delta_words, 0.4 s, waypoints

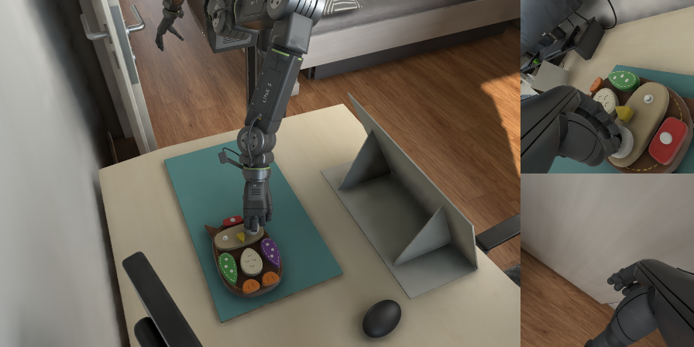R -384 885 1573, 27 96 8, -90 28 -34, 81, tips 13 -10 103, 18 89 104, 3 90 105, -11 90 102, -24 88 86. L -17 758 531, 0 100 -1, 0 1 100, 0, tips 13 -33 102, 19 -46 104, 5 -45 104, -8 -34 54, -18 -33 49. Base. Camera 1571, 0 74 67, 100 0 0

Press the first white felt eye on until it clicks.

R up 1 near 2 tipaway 0 L left 1 down 10 tipaway 0t501494498i500503499m500502499r500500496l501500496 B500500500
